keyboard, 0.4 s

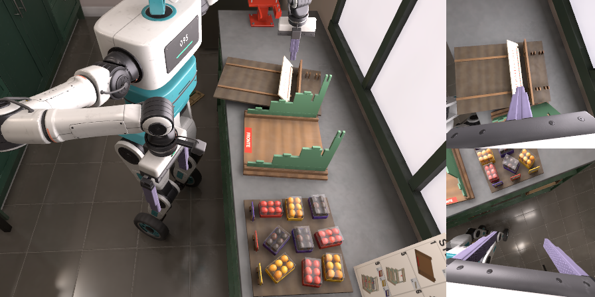R -110 722 435, 0 100 0, -43 0 -90, 128. L 307 776 1073, 13 98 12, 98 -11 -17, 0. Base. Camera 1816, 3 79 61, 100 -4 0

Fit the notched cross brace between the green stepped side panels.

L> a37 f37 s6 k2 e27 j2 z24
